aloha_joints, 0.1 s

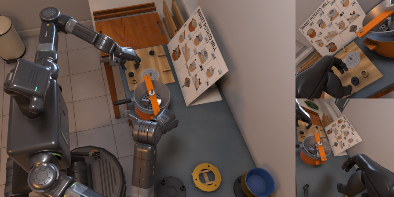R joints 89 40 -50 111 82 -88 24, 454 -101 262, 7 5 -100, 73 68 8, 41, tips 15 19 124, 24 75 125, 7 75 125, -10 40 66, -22 39 59. L joints 69 88 -66 133 58 -65 54, 398 343 78, 3 0 -100, -100 -5 -3, 40, tips 15 -19 124, 24 -74 125, 6 -75 125, -10 -40 66, -21 -39 60. Torso joints 276. Base. Camera 306 -509 1182, 11 50 -86, 98 -20 1
[1.199, 1.534, -1.156, 2.316, 1.015, -1.133, 0.947, 0.42, 0.015, -0.019, 0.124, 0.024, -0.074, 0.125, 0.006, -0.075, 0.125, -0.010, -0.040, 0.066, -0.021, -0.039, 0.060, 1.552, 0.698, -0.876, 1.934, 1.423, -1.540, 0.421, 0.42, 0.015, 0.019, 0.124, 0.024, 0.075, 0.125, 0.007, 0.075, 0.125, -0.010, 0.040, 0.066, -0.022, 0.039, 0.059, 0.276, 0.000, 0.000, 0.000]

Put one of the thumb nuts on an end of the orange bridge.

[1.155, 1.532, -1.187, 2.315, 0.944, -1.089, 0.984, 0.42, 0.015, -0.020, 0.124, 0.024, -0.074, 0.125, 0.006, -0.075, 0.125, -0.010, -0.040, 0.066, -0.021, -0.039, 0.060, 1.553, 0.698, -0.876, 1.935, 1.423, -1.540, 0.421, 0.42, 0.015, 0.019, 0.124, 0.024, 0.075, 0.125, 0.007, 0.075, 0.125, -0.010, 0.040, 0.065, -0.021, 0.039, 0.059, 0.276, 0.000, 0.000, 0.000]
